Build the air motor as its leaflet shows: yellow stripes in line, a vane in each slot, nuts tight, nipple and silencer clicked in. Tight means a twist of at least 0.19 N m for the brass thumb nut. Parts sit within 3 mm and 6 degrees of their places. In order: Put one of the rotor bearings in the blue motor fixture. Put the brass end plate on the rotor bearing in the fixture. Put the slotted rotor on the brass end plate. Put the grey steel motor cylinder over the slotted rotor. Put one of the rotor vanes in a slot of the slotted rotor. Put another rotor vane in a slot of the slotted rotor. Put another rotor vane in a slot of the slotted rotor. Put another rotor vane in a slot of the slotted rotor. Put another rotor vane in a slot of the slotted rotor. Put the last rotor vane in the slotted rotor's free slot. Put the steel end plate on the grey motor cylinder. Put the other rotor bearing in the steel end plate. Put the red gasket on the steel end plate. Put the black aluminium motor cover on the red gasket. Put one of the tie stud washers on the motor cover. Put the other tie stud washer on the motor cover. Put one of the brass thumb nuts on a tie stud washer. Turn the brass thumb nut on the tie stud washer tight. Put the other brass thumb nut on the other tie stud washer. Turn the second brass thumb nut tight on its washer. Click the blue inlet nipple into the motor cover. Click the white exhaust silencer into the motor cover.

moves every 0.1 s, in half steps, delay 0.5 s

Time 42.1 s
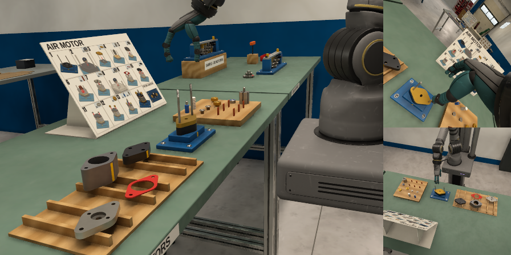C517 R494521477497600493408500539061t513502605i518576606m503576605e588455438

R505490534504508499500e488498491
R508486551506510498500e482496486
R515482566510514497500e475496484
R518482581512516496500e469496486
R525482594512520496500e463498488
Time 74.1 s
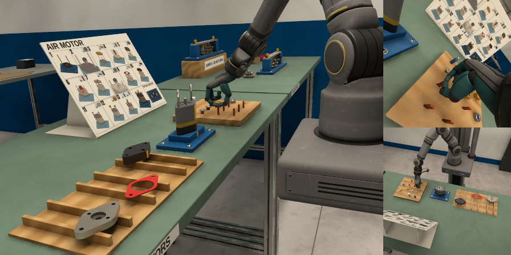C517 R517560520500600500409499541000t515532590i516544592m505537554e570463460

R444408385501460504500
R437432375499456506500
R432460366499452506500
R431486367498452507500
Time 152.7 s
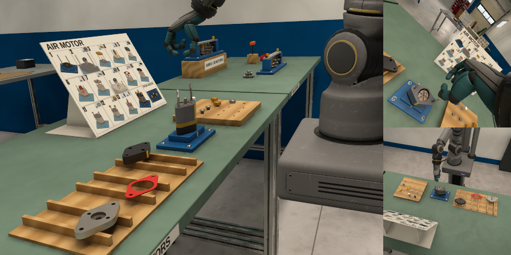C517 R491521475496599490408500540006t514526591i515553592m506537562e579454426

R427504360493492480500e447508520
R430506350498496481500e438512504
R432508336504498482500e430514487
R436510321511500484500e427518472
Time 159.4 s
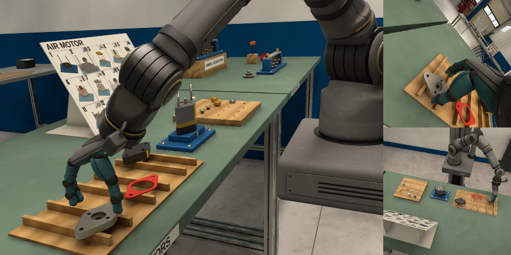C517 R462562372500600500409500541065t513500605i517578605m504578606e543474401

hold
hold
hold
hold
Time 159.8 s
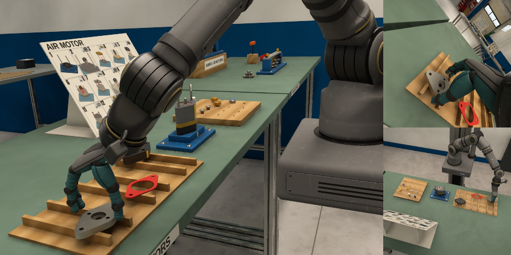C517 R462567372500600500409500541065t513500605i517578605m504578606e542476400

Rt500504500i500495500m500495500
Rt500509500i500489500m500489500
Rt500510500i500489500m500488500
Rt500510500i500490500m500493500
Rt500499500i501500500m500500499
Rt500507500i500496500m500498499
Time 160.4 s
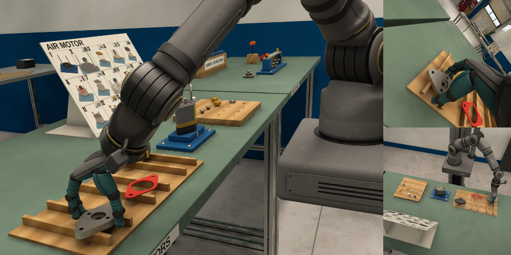C517 R462568372501600500409500541063t513501605i517577605m504577606e541476399

Rt500515499i500491499m500495499
Rt501520497i499488498m500494498
Ri499488498
Rt501521497i499486498m500491499
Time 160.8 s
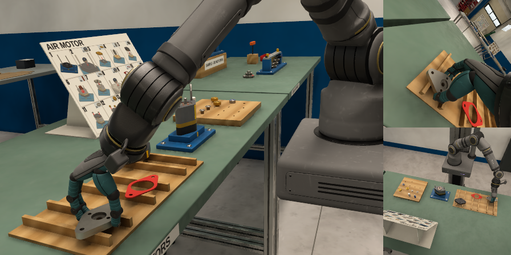C517 R462568372500600500409500541048t513508605i518569606m503569605e541476399

hold
Rt501520497
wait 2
R503472508
R507446520
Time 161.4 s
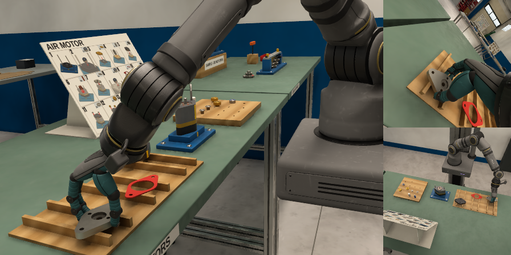C517 R462568372500600500409500541046t513509605i518567605m503567606e541476399

R518426557498500501500
R530422597
R540428630
R546434648
R548440654
R549440656
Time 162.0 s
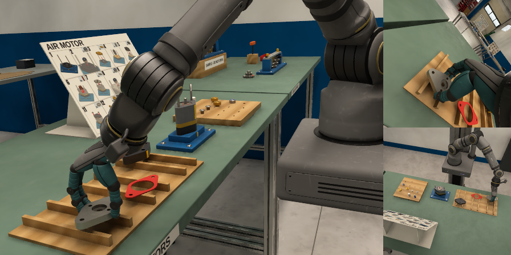C517 R463562375500600500409500541046t513509605i518567605m503567606e544472403

R550442657
R550440657
R552442656
R551442654
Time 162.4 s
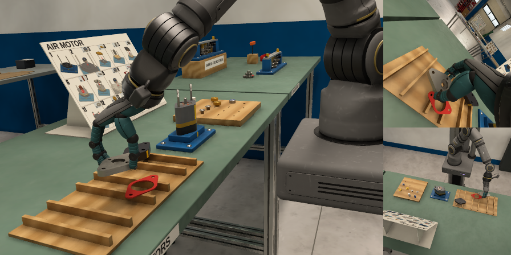C517 R469551397500600499409500541046t513509605i518567605m503567606e555461415

R549444656502500499500
R550450657
R550462660
R551476662
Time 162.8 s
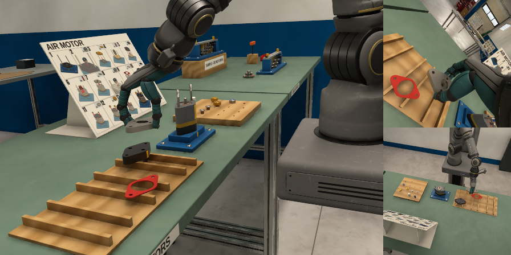C517 R478540425500600499409500541046t513509605i518567605m503567606e569455427

R550488660e529504528
R548496654e516504528
R538510624e500502523
R529522588
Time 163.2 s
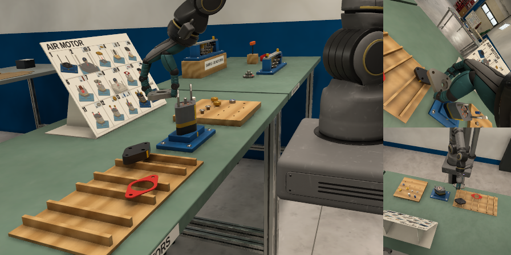C517 R485533447500600499409500541046t513509605i518567605m503567606e581454433

R516522551
hold
hold
hold
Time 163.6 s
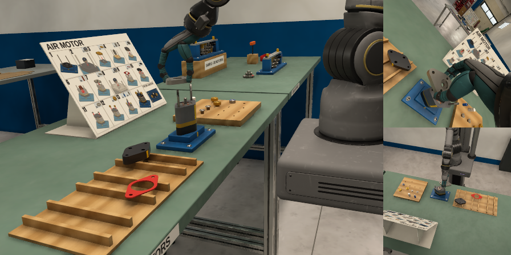C517 R492533471500600499409500541046t513509605i518567605m503567606e584455437

hold
hold
hold
Rt500521497i499486498m502492498
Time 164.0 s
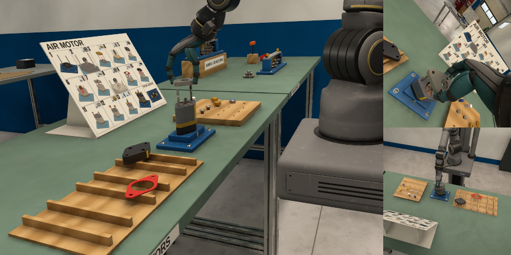C517 R494535477500600500409500541046t513509605i518567605m503567606e583455438

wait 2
R497500500506498498500
R496504498509496496500
hold
R497504500
R498504501
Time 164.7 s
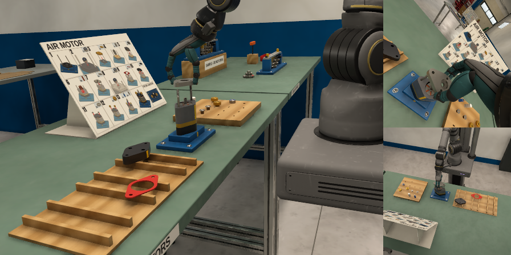C517 R494535477500600500409500541046t513509605i518567605m504568606e583455438

R500506503
R500508503
R500508500
R500506500t502521497
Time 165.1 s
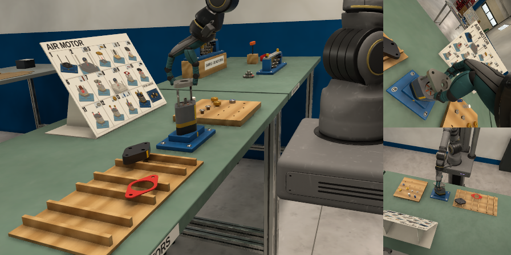C517 R494536477502600504408500540046t513509605i518567605m504568606e581455437

hold
hold
hold
R498516501
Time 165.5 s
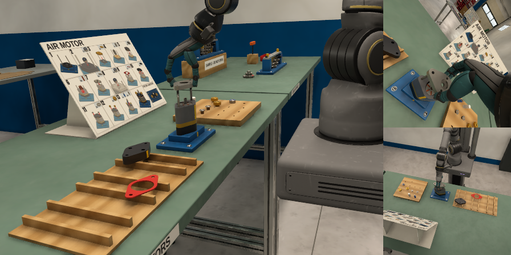C517 R494537477502600504408500540046t513509605i518567605m504568606e580455437

R498532501
R498540501
R500534500
R500528500
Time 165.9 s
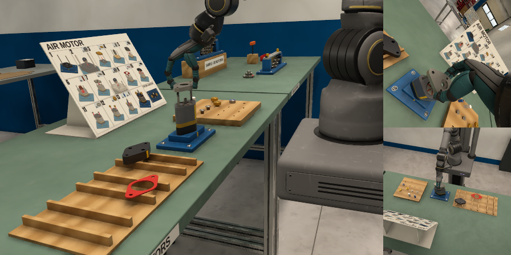C517 R494538477502600504408500539046t513509605i518567605m504568606e580455437

R500522500
R500520500
R500518503
R500514503
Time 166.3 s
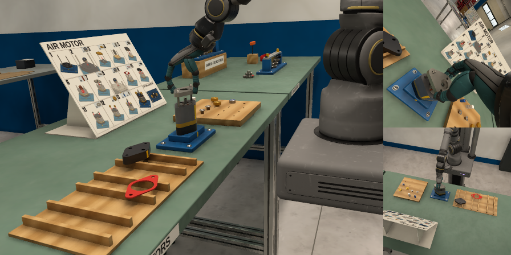C517 R494543477502600504408500539046t513509605i518567605m504567605e576455435

hold
hold
hold
hold
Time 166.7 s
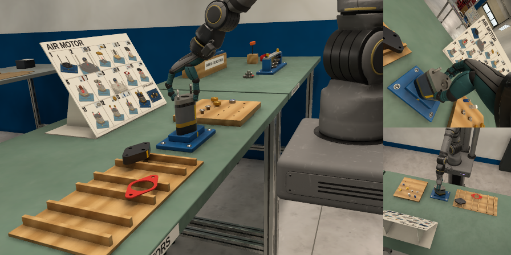C517 R494547477502600504408500540046t513509605i518567605m504568606e572455434

hold
Rt500511499i499493499m500496499
R500498500t499500500i500499500m500499500
Rt500499500i500501500m500501500
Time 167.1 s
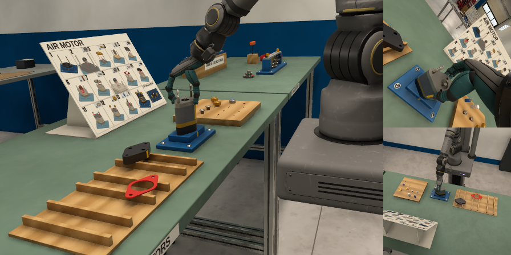C517 R494548477502600504408500539046t513509605i518567605m504567605e571455433

R500492500t500499500i500502500m500502500
R500474500t500498500i500502500m500502500
R500450500t500498500i500503500m500503500
R498420501t500494500i500507500m500507500
R501388504t500496500i500506500m500506500
R502380506t500498500
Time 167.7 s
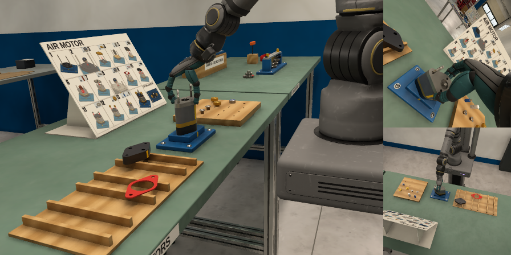C517 R494548477502600504408500540050t513507605i518569605m504569606e572455433

R502388506
R501420504
R498454501
R500480500
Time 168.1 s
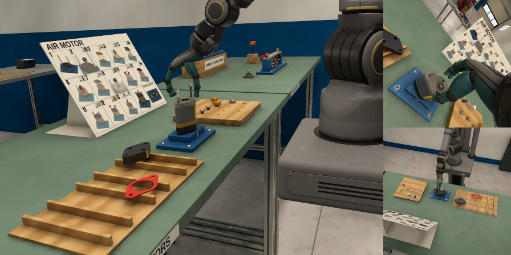C517 R493537476502600503408500539060t513502605i518575605m504575606e581455438

hold
hold
hold
hold
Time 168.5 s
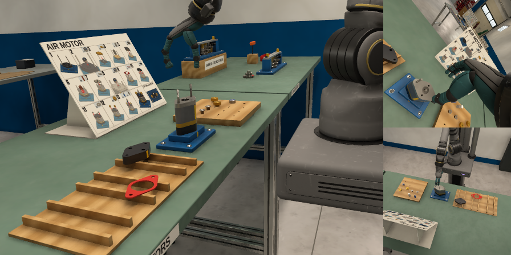C517 R494523477502600504408500540061t513502605i518576605m504576606e588455439

hold
R498502501
hold
hold
hold
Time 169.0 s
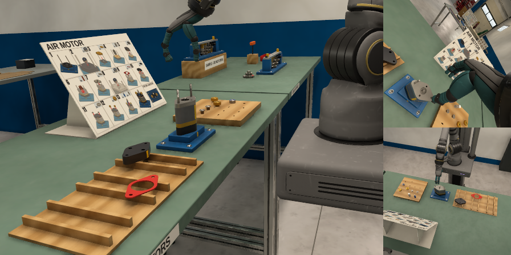C517 R494521477502600504408500540061t513502605i518576605m504576606e589455439

hold
R499498506502502499500
R501494514503502498500
R503488528505504496500e487498490
R506482545506506495500e481496484
R510478560510508493500e472496479
R512476573510508490500e463496480
R515474584510510487500e452496483
